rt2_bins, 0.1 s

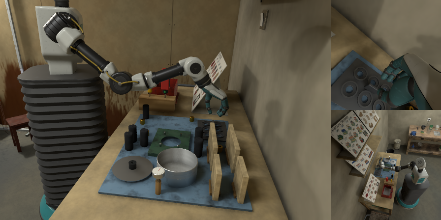R 647 -397 102, 0 0 -100, 97 -26 0, 21, tips 16 30 124, 21 65 125, 4 68 125, -13 67 122, -28 69 110. Base. Camera 249 -1258 505, 19 90 -40, 98 -19 3

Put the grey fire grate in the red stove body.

0 128 128 124 128 128 128 191 128 128 128 128 128 128 128 128 128 128 128 128 128 128 128 128 128 128
